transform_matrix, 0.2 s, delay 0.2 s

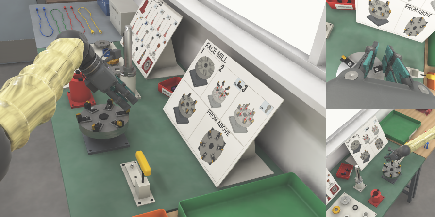R 840 -70 162, 62 -4 -78, -5 -100 0, 22. Camera 571 -915 700, 35 76 -54, 92 -39 5
matrix: 0.780 -0.052 0.624 0.840 -0.038 -0.999 -0.036 -0.070 0.625 0.004 -0.781 0.162; gripper: 0.022

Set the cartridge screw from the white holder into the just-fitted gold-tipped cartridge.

matrix: 0.979 -0.091 0.184 0.808 -0.089 -0.996 -0.020 -0.163 0.185 0.003 -0.983 0.128
